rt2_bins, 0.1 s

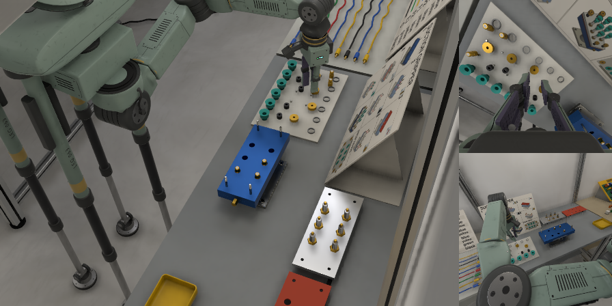R 587 362 952, 0 -1 -100, 73 -69 0, 21. Base. Camera 1073 -720 2029, -39 53 -75, 85 52 -8

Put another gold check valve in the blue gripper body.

0 127 146 124 128 128 135 212 128 128 128
